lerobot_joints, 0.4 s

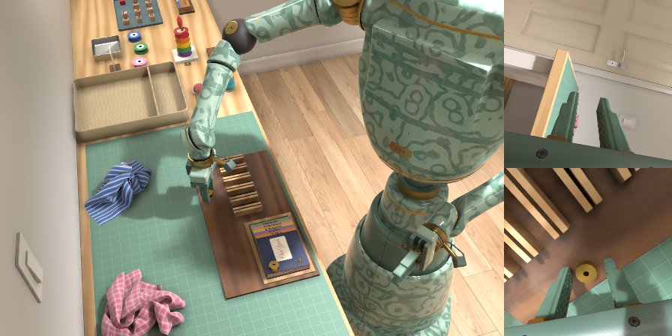R joints 58 55 -88 74 96 -69 -82, 439 -409 27, -2 1 -100, 83 56 -1, 40. L joints -26 7 -23 97 -117 -35 46, 344 153 70, 99 1 -10, 10 0 99, 24. Torso joints 413. Base. Camera 1044 448 1125, -48 -53 -70, -70 71 -5
{"right_j1.pos": 58.0, "right_j2.pos": 54.6, "right_j3.pos": -88.3, "right_j4.pos": 74.3, "right_j5.pos": 96.0, "right_j6.pos": -69.2, "right_j7.pos": -82.1, "right_grip.pos": 37, "left_j1.pos": -26.4, "left_j2.pos": 6.6, "left_j3.pos": -23.3, "left_j4.pos": 97.4, "left_j5.pos": -117.5, "left_j6.pos": -35.5, "left_j7.pos": 45.5, "left_grip.pos": 22, "t1.pos": 412.5, "forward.pos": 0.0, "left.pos": 0.0, "turn_left.pos": 0.0}

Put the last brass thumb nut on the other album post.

{"right_j1.pos": 57.6, "right_j2.pos": 54.3, "right_j3.pos": -88.3, "right_j4.pos": 73.7, "right_j5.pos": 95.7, "right_j6.pos": -68.7, "right_j7.pos": -82.4, "right_grip.pos": 14, "left_j1.pos": -26.4, "left_j2.pos": 6.6, "left_j3.pos": -23.3, "left_j4.pos": 97.4, "left_j5.pos": -117.5, "left_j6.pos": -35.5, "left_j7.pos": 45.6, "left_grip.pos": 22, "t1.pos": 412.6, "forward.pos": 0.0, "left.pos": 0.0, "turn_left.pos": 0.0}
